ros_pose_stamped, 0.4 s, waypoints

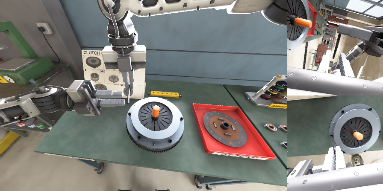R 386 50 283, 0 0 -100, 4 -100 0, 5. L 321 72 280, 3 -100 0, 1 0 100, 24. Base. Head 0 45. Camera 122 0 493, 71 0 -71, 0 -100 0
right_pose: {position: {x: 0.3861, y: 0.0498, z: 0.2831}, orientation: {x: 1.000, y: 0.020, z: -0.002, w: 0.002}}
right_gripper: {position: 0.0054}
left_pose: {position: {x: 0.3207, y: 0.0725, z: 0.2802}, orientation: {x: 0.707, y: 0.013, z: 0.007, w: 0.707}}
left_gripper: {position: 0.0237}
base: {forward: 0.0000, left: 0.0000, turn_left: 0.000}
head: {pan: 0.001, tilt: 0.786}

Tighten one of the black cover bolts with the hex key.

right_pose: {position: {x: 0.3858, y: 0.0500, z: 0.2833}, orientation: {x: 1.000, y: 0.021, z: -0.001, w: 0.002}}
right_gripper: {position: 0.0000}
left_pose: {position: {x: 0.3190, y: 0.1284, z: 0.2813}, orientation: {x: 0.707, y: 0.013, z: 0.007, w: 0.707}}
